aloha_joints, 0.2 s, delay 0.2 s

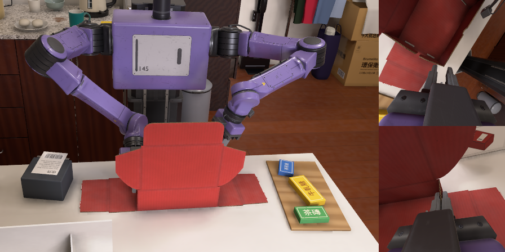R joints 104 24 43 121 -139 -85 153, 515 -90 56, 84 4 -54, 4 -100 -1, 6. L joints 103 63 69 122 -52 -78 11, 401 157 119, -9 -33 -94, -89 -39 22, 24. Torso joints 715. Base. Camera 1526 -122 873, -85 14 -51, 13 99 7
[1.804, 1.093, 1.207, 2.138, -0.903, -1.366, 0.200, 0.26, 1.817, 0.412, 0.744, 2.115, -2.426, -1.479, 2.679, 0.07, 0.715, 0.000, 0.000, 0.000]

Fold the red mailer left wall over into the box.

[1.801, 1.250, 1.166, 2.051, -0.754, -1.368, 0.217, 0.20, 1.809, 0.402, 0.738, 2.090, -2.424, -1.454, 2.663, 0.00, 0.715, 0.000, 0.000, 0.000]
